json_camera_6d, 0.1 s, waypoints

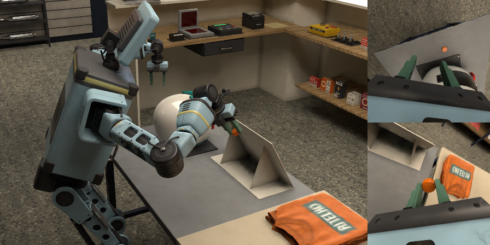R 198 31 1776, 57 64 51, 76 -18 -63, 30. L -145 -220 2552, -1 91 42, 100 3 -5, 56. Base. Camera 1139, 0 -91 -42
{"right": {"position": [0.198, 0.031, 1.776], "rotation": [0.308, -0.747, 0.589, 0.759, -0.181, -0.625], "gripper": 0.030}, "left": {"position": [-0.145, -0.220, 2.552], "rotation": [0.061, -0.414, 0.908, 0.998, 0.033, -0.052], "gripper": 0.056}, "base": [0.000, 0.000, 0.000]}

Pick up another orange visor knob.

{"right": {"position": [0.198, 0.031, 1.777], "rotation": [0.311, -0.744, 0.591, 0.761, -0.177, -0.624], "gripper": 0.017}, "left": {"position": [-0.125, -0.199, 2.551], "rotation": [0.054, -0.417, 0.907, 0.999, 0.023, -0.049], "gripper": 0.056}, "base": [0.000, 0.000, -0.001]}
